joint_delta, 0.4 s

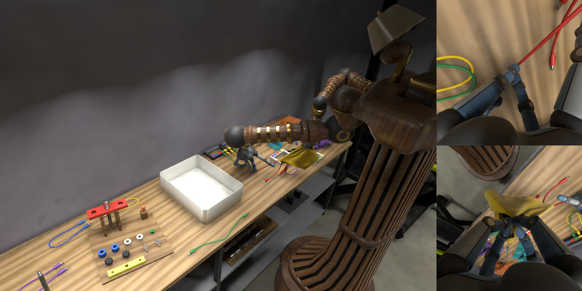R joints 30 90 -100 141 81 -84 104, 378 -32 232, 0 0 -100, 99 15 0, 8, tips 0 -4 176, 13 7 179, 4 23 173, -13 8 179. L joints 50 79 -117 97 95 -66 84, 583 224 20, -24 -20 -95, -73 -61 31, 164, tips 0 149 154, 6 25 179, 0 -34 132, -11 9 183. Torso joints 398. Base. Camera -479 1331 1170, 66 -52 -54, -59 -81 5

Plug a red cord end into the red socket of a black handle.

R461503509456515501494493t500526479i456493462m497474483r545492463 L498499494496487505504499t500499501i493478500m500500500r507493497 B500500500
